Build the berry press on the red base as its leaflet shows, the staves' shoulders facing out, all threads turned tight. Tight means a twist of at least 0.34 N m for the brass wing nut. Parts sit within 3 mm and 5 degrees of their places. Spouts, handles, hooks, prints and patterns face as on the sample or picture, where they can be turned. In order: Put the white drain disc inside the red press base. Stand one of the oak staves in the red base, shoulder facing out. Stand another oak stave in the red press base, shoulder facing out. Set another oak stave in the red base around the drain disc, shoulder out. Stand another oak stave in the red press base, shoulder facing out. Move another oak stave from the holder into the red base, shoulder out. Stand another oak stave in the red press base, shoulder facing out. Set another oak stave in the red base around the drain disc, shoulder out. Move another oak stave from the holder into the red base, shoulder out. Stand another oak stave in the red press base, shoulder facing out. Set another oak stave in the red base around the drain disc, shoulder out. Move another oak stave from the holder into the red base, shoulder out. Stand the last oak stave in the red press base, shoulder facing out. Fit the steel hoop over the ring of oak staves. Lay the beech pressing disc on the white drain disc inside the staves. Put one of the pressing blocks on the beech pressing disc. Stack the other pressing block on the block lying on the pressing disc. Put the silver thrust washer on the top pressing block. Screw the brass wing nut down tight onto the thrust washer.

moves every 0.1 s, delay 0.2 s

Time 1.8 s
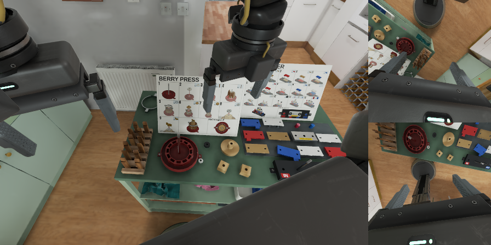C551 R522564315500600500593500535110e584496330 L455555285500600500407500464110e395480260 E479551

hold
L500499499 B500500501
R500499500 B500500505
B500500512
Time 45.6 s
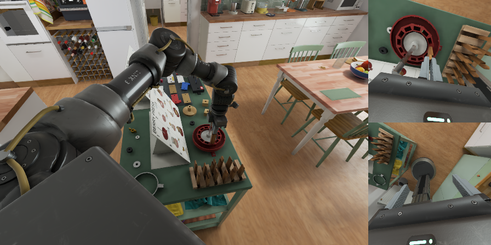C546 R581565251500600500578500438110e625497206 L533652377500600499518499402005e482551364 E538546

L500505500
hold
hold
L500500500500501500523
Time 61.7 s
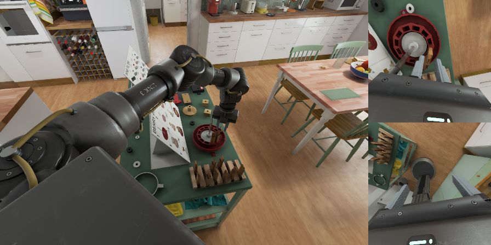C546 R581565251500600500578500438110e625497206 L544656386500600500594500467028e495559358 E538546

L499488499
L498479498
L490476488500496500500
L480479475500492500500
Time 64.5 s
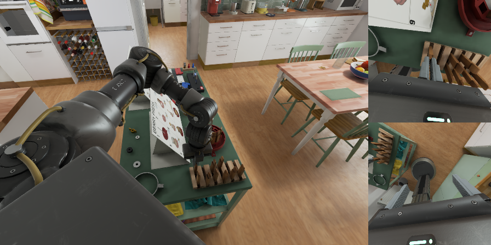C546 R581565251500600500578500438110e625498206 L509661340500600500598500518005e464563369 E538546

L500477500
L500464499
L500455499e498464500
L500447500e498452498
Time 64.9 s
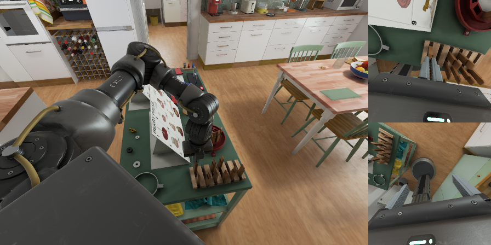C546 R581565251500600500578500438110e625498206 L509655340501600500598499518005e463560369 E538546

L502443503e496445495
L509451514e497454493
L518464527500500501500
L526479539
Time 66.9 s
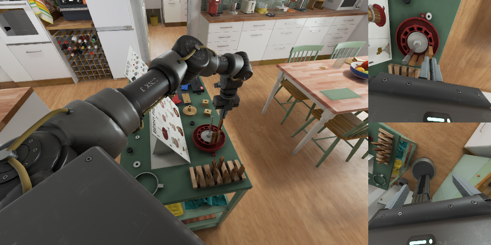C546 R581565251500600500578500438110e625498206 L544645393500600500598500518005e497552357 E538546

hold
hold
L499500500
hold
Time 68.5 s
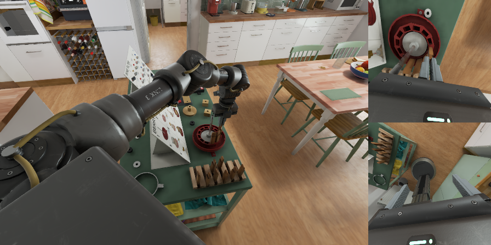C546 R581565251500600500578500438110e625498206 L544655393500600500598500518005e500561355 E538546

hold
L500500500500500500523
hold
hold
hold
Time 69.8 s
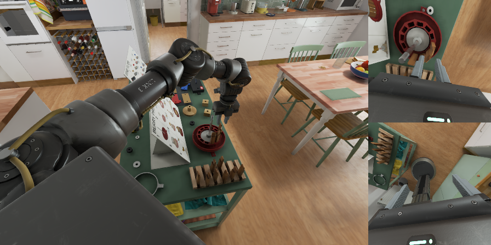C546 R581565251500600500578500438110e625498206 L543648389500600501598500518028e493553359 E538546

L488502442
L488502442e492500503
L488502442e498499501
L488503441
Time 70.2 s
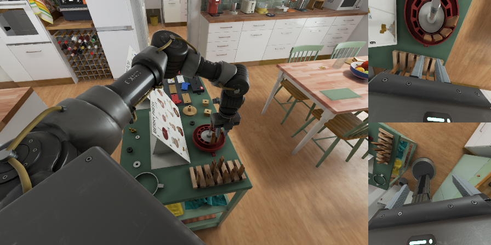C546 R581565251500600500578500438110e625498206 L539646365500600501598500518028e483551364 E538546

L488504442
L489511452
L492518464
L496525480
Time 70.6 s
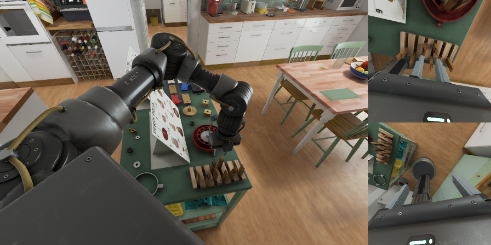C546 R581566251500600500578500438110e625498207 L533648340500600501598500518028e484553364 E538546

L498526493
L499523499
L500518501
L500509500
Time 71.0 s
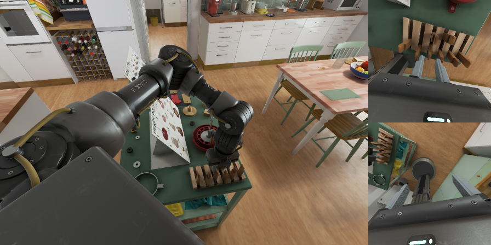C546 R581566251500600500578500438110e625498207 L531656330500600501598500518028e487561362 E538546

hold
L500500500
hold
L500500500500499500472
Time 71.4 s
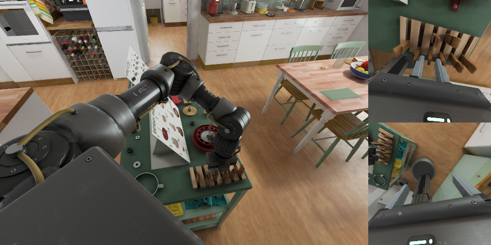C546 R581566251500600500578500438110e625498207 L531662330500600500598500518028e488565361 E538546

hold
hold
hold
hold
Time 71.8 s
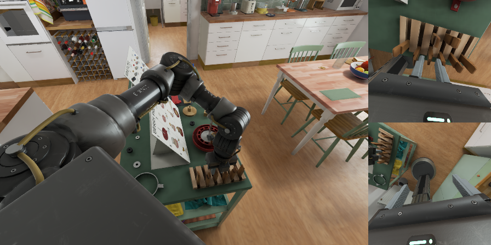C546 R581566251500600500578500438110e625498207 L531662330500600500598500519024e488565361 E538546

hold
L500498500
L500489500
L500478500e499482502
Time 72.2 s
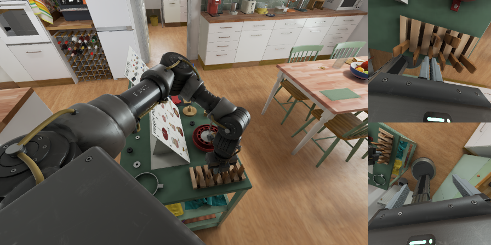C546 R581566251500600500578500438110e625498207 L531662330500600500598500519005e488565362 E538546

Re500501500 L500467500500498500500e498473502
L500457500500496500500e497464502
L500449500500493500500e497452499
L500446502499492501500e494449498
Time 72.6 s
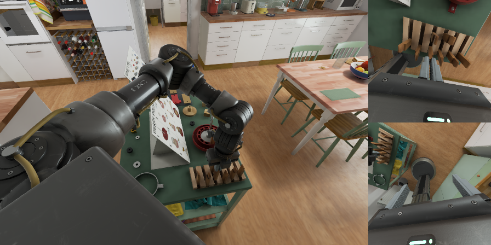C546 R581566251500600500578500438110e625498206 L531653330500600500598500520005e487558362 E538546

L502451514499491501500e489456498
L505460528500490500500e487460497
L507477541500490500500e487475499
L509491550500491500500e489491502
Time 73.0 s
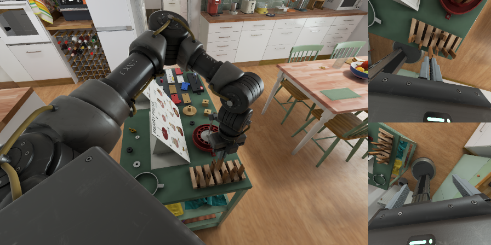C546 R581565251500600500578500438110e625498207 L532631333500600500595500531005e484538362 E538546

L510498553500491500500e493501503
L511499553500492500500e499502501
L510499552501492500500
L510498552501492500500
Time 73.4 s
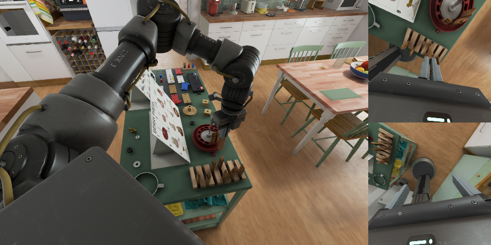C546 R581565251500600500578500438110e625498206 L535625352500600500590500544005e480531362 E538546

L510498552501492500500
L509499553501492500500
L507499553501492500500
L504501552501492500500
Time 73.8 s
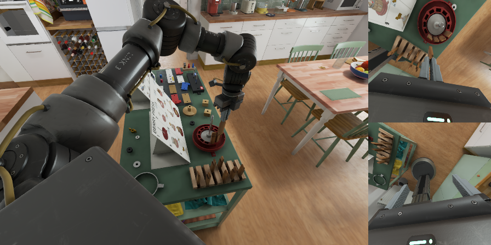C546 R581565251500600500578500438110e625498207 L539624375500600499584501554005e483534361 E538546

L500511542501493500500
L498522531501495500500
L498533516
L499539506
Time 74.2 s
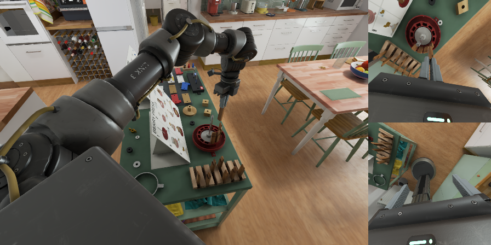C546 R581565251500600500578500438110e625498206 L541625395500600499577500564005e494540358 E538546

L499540500
L499536499
L500526500
L500516500
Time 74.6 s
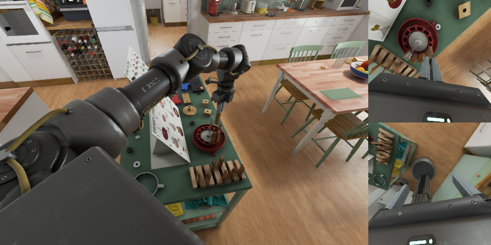C546 R581565251500600500578500438110e625498206 L541640400500600500576500565005e498552356 E538546

L500508499
hold
hold
L500500500
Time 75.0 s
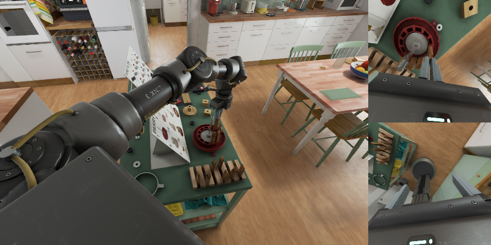C546 R581565251500600500578500438110e625498206 L540648400500600500576500565005e499559356 E538546

hold
hold
L502500500
L503501499
L503504499
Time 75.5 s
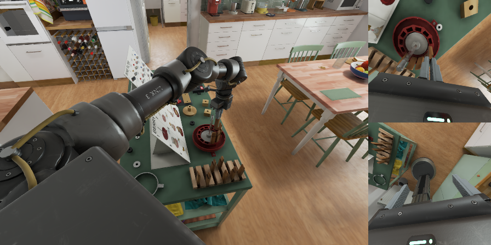C546 R581565251500600500578500438110e625498206 L541649400500600500576500565005e500559355 E538546

L501506500
L500508500
L499509500
L500510500
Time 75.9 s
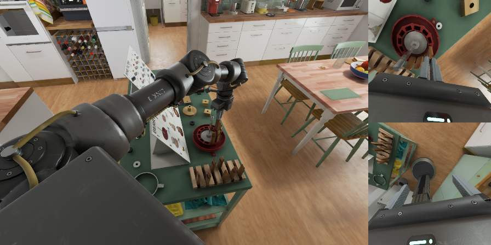C546 R581565251500600500578500438110e625498207 L542650400500600500576500565005e501561354 E538546

L500510500
L500508500
L500505500
hold
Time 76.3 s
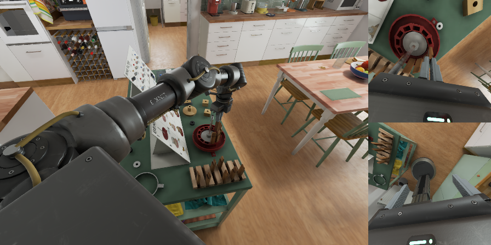C546 R581565251500600500578500438110e625498206 L542654399500600500576500565005e502564353 E538546

hold
hold
L499500500500500500523
hold
L500500500
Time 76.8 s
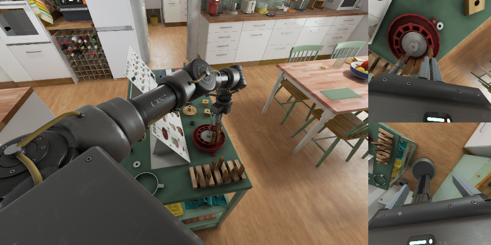C546 R581565251500600500578500438110e625498206 L542656400500600500576500565005e503565353 E538546

hold
hold
hold
L500494500
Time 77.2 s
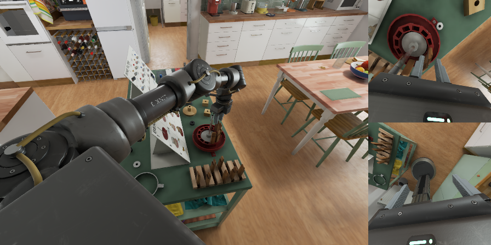C546 R581565251500600500578500438110e625498207 L542656400500600500576500565028e503565353 E538546

L500484500
L499477491500501500500
L499476476500504500500
L499481460500508500500
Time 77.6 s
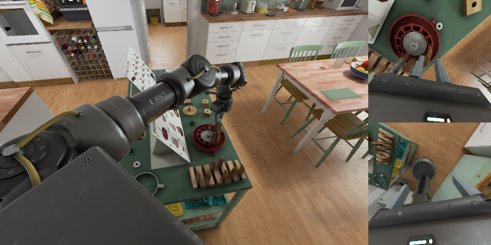C546 R581565251500600500578500438110e625498206 L542652399500600500576500565028e502563353 E538546

L500491447500511500500
L500499439499512500500
L500502437499512500500
L501502437499512500500
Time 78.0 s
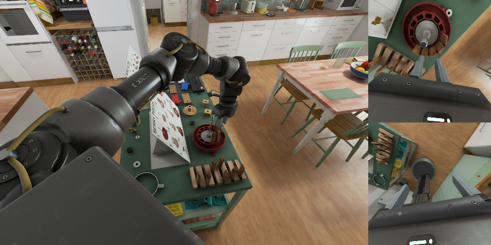C546 R581565251500600500578500438110e626498206 L542646381500600501584500555028e490552361 E538546

L501502437499512500500
L499503437499512500500
L499502438499512500500e514499493
L500506441499512501500
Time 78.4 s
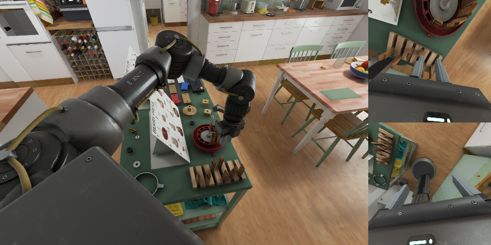C546 R581565251500600500578500438110e625498206 L542646355500600501592499539028e487551362 E538546

L500512448500510501500
L500520463500507500500
L500526482
L499527496
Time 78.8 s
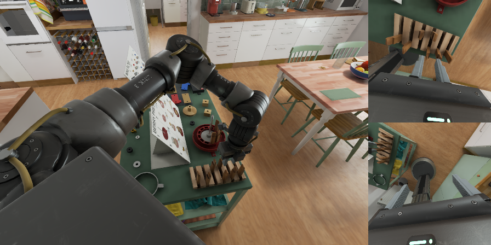C546 R581565251500600500578500438110e625498207 L542650332500600501597500524028e494552359 E538546

L499523501e500520499
L499515501e498516500
hold
hold
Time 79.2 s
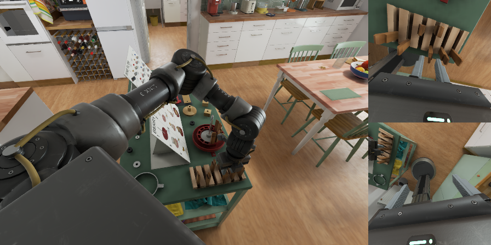C546 R581565251500600500578500438110e625498206 L542659329500600500597500523028e497561357 E538546

hold
L500500500
L500500501500500500472
hold
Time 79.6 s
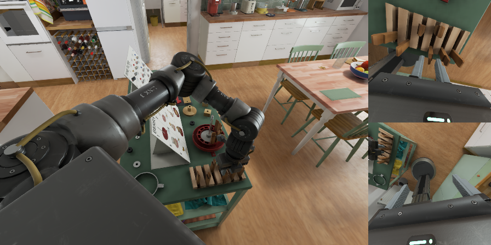C546 R581565251500600500578500438110e625498207 L542661329500600500597500523028e496563358 E538546

hold
L500500499
hold
hold
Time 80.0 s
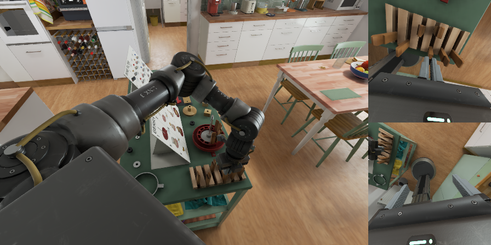C546 R581565251500600500578500438110e625498206 L542661329500600500597500523005e496563357 E538546

L500494500
L500484500
L500470501500497500500
L500459500500493500500
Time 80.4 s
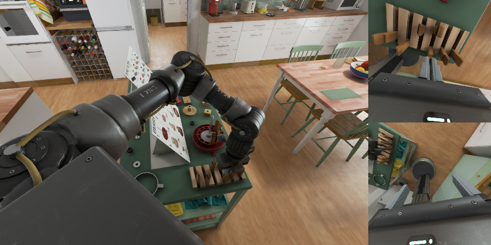C546 R581565251500600500578500438110e625498206 L542659329500600500597500523005e496562357 E538546

L500450500500489500500e496457501
L500444500499486501500e495446499
L499447510499483501500e491444497
L501457526500481500500e485457500
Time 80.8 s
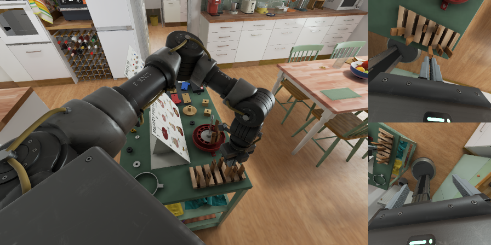C546 R581565251500600500578500438110e625497206 L542640329501600501594499534005e495549358 E538546

L501474542500481500500
L501488552500483500500
L500496556500485500500
L501498557500485500500
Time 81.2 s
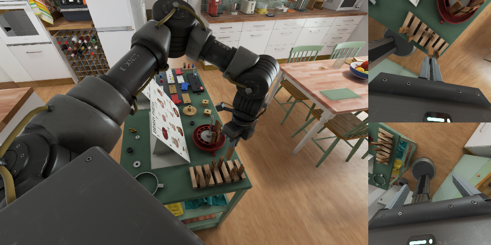C546 R581565251500600500578500438110e625498207 L542626342500600500581500558005e489533359 E538546

L501499556500485500500
L501498554501485500500
L501498555501485500500e506503498
L500499555501484500500e514503495
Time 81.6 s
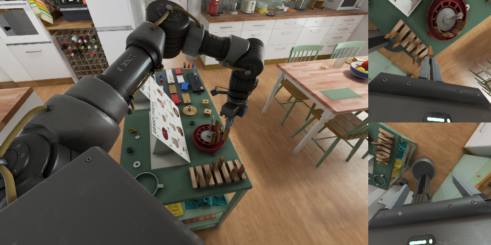C546 R581565251500600500578500438110e625498206 L542625366500600499567501575005e485534361 E538546

L497499556501484500500e517507494
L492499555501485500500e518512494
L487504548501486500500
L483513539501488500500
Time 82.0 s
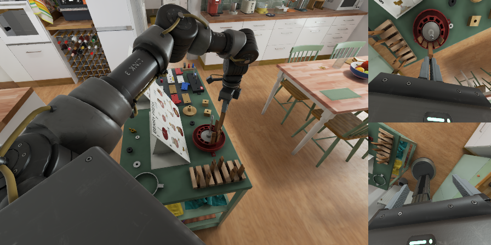C546 R581565251500600500578500438110e625498207 L542624386500600499550501587005e489537360 E538546

L485525525501492500500
L492535511
L498540502
L501539499
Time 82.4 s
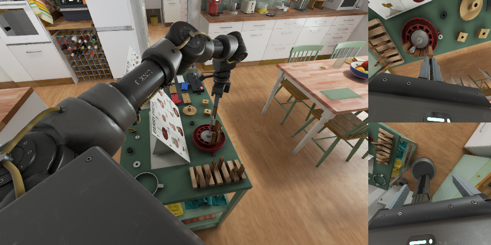C546 R581565251500600500578500438110e625498206 L536629403500600500534500594005e493545359 E538546

L501532499
L501522500500500500500
L500512500
L500505500
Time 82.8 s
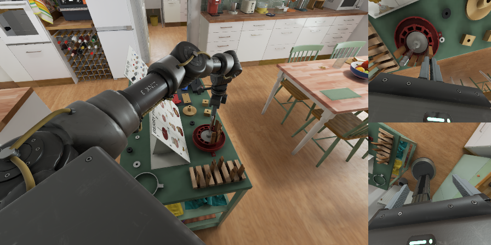C546 R581565251500600500578500438110e625498206 L535646403500600500534500594005e495556358 E538546

hold
hold
hold
L500501500
L501502501
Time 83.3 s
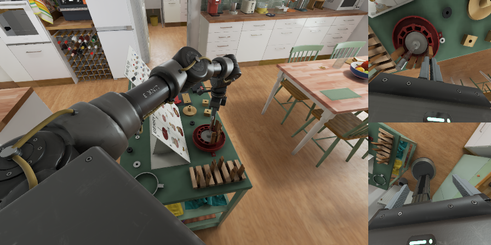C546 R581565251500600500578500438110e625498207 L536648404500600500534500594005e497559357 E538546

L501504501
L500506500
L500508500
L500509500
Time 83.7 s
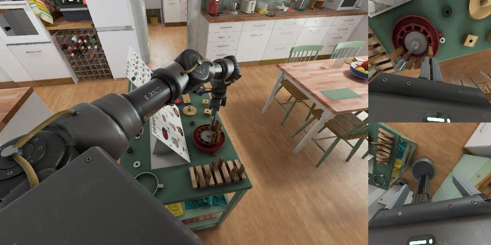C546 R581565251500600500578500438110e625498207 L536650404500600500534500594005e498561357 E538546

L500510500
L500510500
L500507500
L500505500
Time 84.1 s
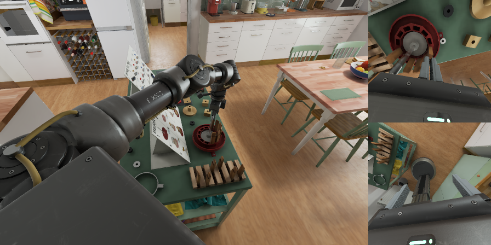C546 R581565251500600500578500438110e625498206 L536654404500600500534500594005e499564356 E538546

hold
hold
hold
L499501500500500500523
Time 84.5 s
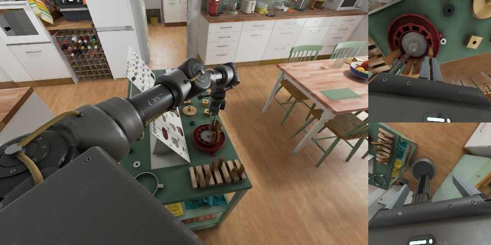C546 R581565251500600500578500438110e625498207 L536655404500600500534500594005e500566355 E538546

hold
hold
hold
hold
hold
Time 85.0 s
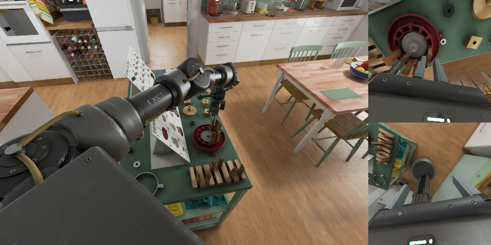C546 R581565251500600500578500438110e625498207 L536656404500600500534500594026e499566355 E538546

L500498499
L500490500
L501481499
L508475492500504500500
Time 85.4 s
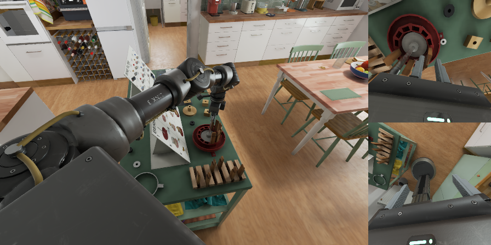C546 R581565251500600500578500438110e625498207 L536656404500600500534500594028e499566355 E538546

L514476482500510500500
L520486468500516500500
L523496457500520500500
L522501450499522501500
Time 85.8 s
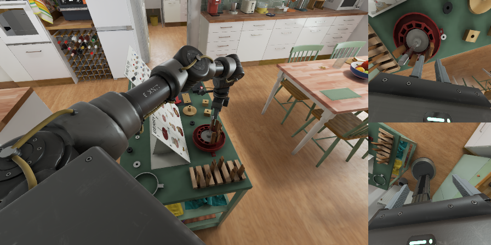C546 R581565251500600500578500438110e625498206 L539647400500600500540500592028e497557357 E538546

L519501447499523500500
L517502444500524500500
L515501445500523500500
L515501444499524500500e512492492
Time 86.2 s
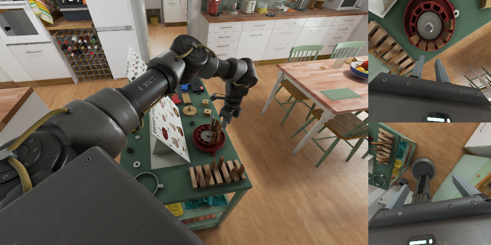C546 R581565251500600500578500438110e625498206 L548646380500600500567500574028e496552358 E538546

L515502444499523500500e515491490
L516502444500523500500e519495487
L516503447500523500500e521499485
L513510455499519500500e520504485
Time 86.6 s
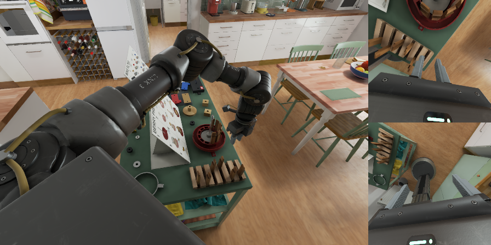C546 R581565251500600500578500438110e625498206 L555647356500600500588500547028e500548355 E538546

L509519465499514500500e517511488
L504524482500508500500
L501525495
L500523501
